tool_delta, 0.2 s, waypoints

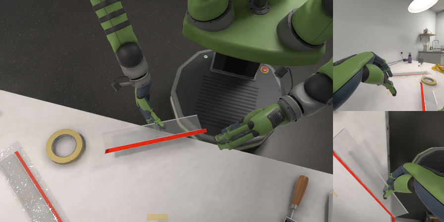R -6 948 427, 59 32 -74, -23 95 22, 0, tips 14 36 146, 23 49 144, 6 50 144. L 153 746 311, -69 72 -3, 49 50 71, 35, tips 15 -16 147, 23 -66 144, 6 -66 143. Camera 990, 1 89 45, 100 -1 0

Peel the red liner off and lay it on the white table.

R530457499499491498500t502522496i497488494m500493497 L511509526500500500500t500500500i500500500m500500500
